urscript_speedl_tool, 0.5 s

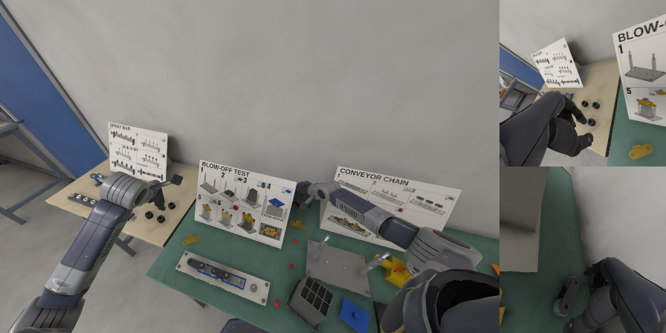R 259 689 511, 20 97 14, -57 0 82, 63, tips 15 -6 125, 15 100 126, 6 44 74, -10 41 66, -22 39 60. L -309 494 345, 0 100 0, 42 0 -91, 8, tips 15 -30 124, 16 -63 125, 7 -43 74, -10 -40 66, -22 -39 60. Base. Camera 736, 0 68 74, 100 0 0

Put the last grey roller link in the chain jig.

speedl(in_tool([0.024, 0.004, 0.047, 0.00, 0.00, -0.02]), a=5) # right
rq_move(90) # right
set_thumb([0.000, 0.004, 0.000]) # right
set_index([0.000, -0.002, 0.000]) # right
set_middle([0.000, 0.000, 0.000]) # right
set_ring([0.000, 0.000, 0.000]) # right
set_little([0.000, 0.000, 0.000]) # right
speedl(in_tool([0.000, 0.000, 0.000, 0.00, 0.00, 0.00]), a=5) # left
rq_move(235) # left
set_thumb([0.000, 0.000, 0.000]) # left
set_index([0.000, 0.000, 0.000]) # left
set_middle([0.000, 0.000, 0.000]) # left
set_ring([0.000, 0.000, 0.000]) # left
set_little([0.000, 0.000, 0.000]) # left
set_base([0.000, 0.000, 0.000])
